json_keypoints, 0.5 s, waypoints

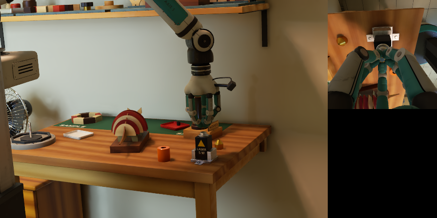R 410 -512 121, 0 0 -100, -39 92 0, 9, tips 0 -12 146, 11 -4 147, 8 9 147, -8 11 146, -12 -4 147. Base. Camera -1181 -877 510, 94 29 -20, 28 -96 -6
{"arm": {"points": [409.4, -511.6, 240.9, 415.2, -525.1, 120.9, 404.0, -498.3, 120.8], "thumb": [0.0, -12.2, 146.0], "index": [10.9, -3.7, 146.6], "middle": [7.5, 9.5, 146.6], "ring": [-7.7, 10.9, 146.2], "little": [-12.4, -3.9, 146.5]}, "base": [0.0, 0.0, 0.000]}

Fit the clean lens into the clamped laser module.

{"arm": {"points": [408.2, -511.4, 227.1, 412.3, -520.6, 107.1, 404.6, -502.1, 107.1], "thumb": [0.0, -5.2, 142.1], "index": [-1.1, 0.0, 139.6], "middle": [0.1, -1.3, 138.8], "ring": [-0.2, 1.7, 139.3], "little": [-0.4, 1.7, 138.9]}, "base": [0.0, 0.1, 0.000]}
